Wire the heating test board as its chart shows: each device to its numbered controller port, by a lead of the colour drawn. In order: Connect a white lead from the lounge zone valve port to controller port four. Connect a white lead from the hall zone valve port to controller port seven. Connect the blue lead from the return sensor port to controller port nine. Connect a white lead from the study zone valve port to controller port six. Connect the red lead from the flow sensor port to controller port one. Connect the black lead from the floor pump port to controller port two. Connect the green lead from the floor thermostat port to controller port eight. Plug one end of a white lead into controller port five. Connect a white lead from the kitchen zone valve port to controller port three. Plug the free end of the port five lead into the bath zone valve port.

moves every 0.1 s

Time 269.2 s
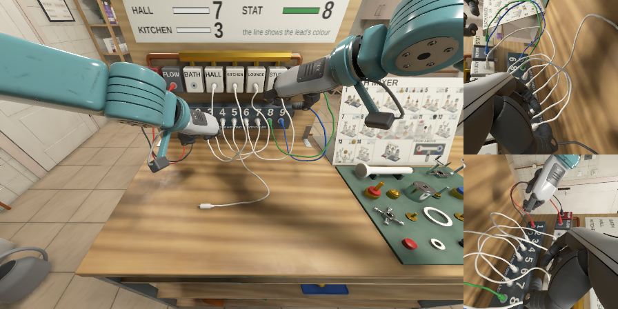C541 R537538337513574566403494526012t518528607i517566608m506543574e617506266 L481563334467579551413496451012t517472607i518434607m506456574e410498279 E500541

R525507488499502499500 L504520476503481500500e527497512
R524506489500502499500 L503519478503480500500e532497513
R523507489500502499500 L503519479503480501500e537498514
R522506490 L504519481502480501500e540499513
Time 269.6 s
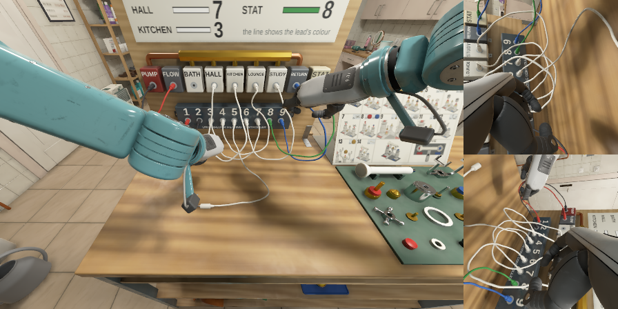C541 R546540333515574566404495528012t518528607i517566608m506543574e624511259 L481569326455577545428498431012t517472607i518434607m506456574e422497284 E500541

R520505490499501499500 L504518483502481501500e539506514
R519505491499501498500 L504519485502481502500e536515517
R518505492499502499500 L504518485502480502500e536520517
R518505492500502499500 L504518485502480502500
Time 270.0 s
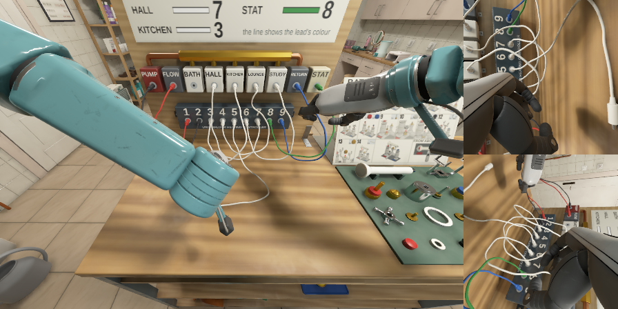C541 R555543329518574565405497530012t518528607i517566608m506543574e629516253 L483578317441575531453500412012t517472607i518434607m506456574e438502290 E500541

R518505491 L504518485502481502500
R520506490500501499500 L504518486502481502500
R522506489499502499500 L503519488502482502500e528525509
R528508487499502499500 L502519491502483502500e519532511
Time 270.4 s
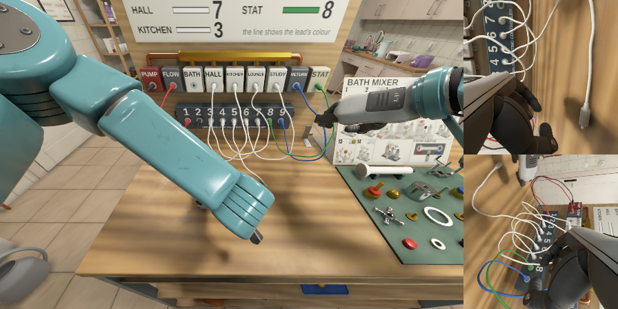C541 R564545324520574564405498532012t518528607i517566608m506543574e634522246 L484585311433573516478502402012t517472607i518434607m506456574e451510294 E500541

R531509485499502499500 L501519494501485502500e512535511
R528508487500502499500 L501515497501489502500e507528508
R520505490500502499500 L501510499500494501500e505519504
R511503495 L500505500500497501500e502509502
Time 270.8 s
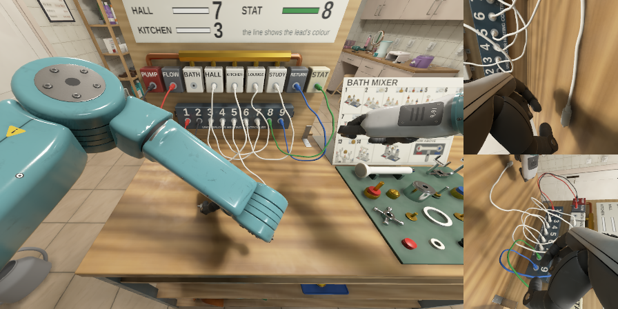C541 R575549319523574564406499534012t518528607i517566608m506543574e638531236 L484592309430571506495503400012t517472607i518434607m506456574e455522298 E500541

Le500504501
hold
hold
hold
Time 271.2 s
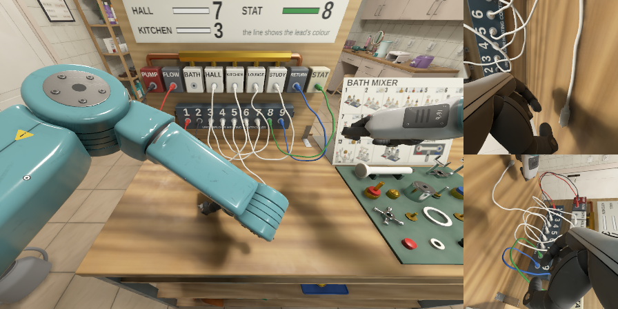C541 R576549319523574563406500535012t518528607i517566608m506543574e638532235 L484592309429570505496503400012t517472607i518434607m506456574e455523298 E500541

L499506500500499500500
L499512500500497500500e501515503
L499518499500496499500e500522504
L499520499500496499500e501522503
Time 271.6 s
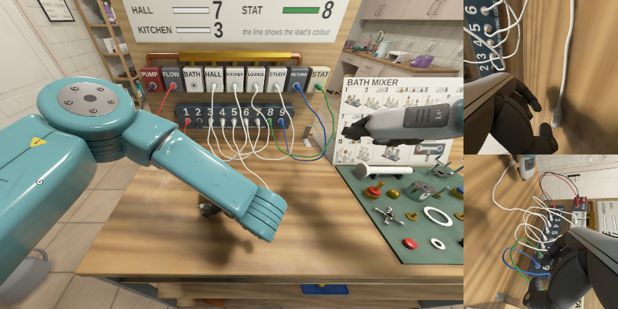C541 R576549319523574563406500535012t518528607i517566608m506543574e638532235 L484596309429571502499503400012t517472607i518434607m506456574e455528299 E500541

L499517499
L500513499t500497500i500502500
L500508500t500495500i500505500
L500504500
